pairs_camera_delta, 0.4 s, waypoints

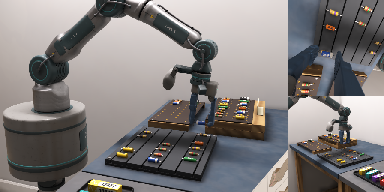R 178 86 1077, -11 96 27, -93 -20 32, 50. Camera 394, -1 -97 -23

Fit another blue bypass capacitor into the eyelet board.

position x=+7 y=-52 z=+138 rotation rx=+0.2 ry=-0.1 rz=+0.1 grip=-6
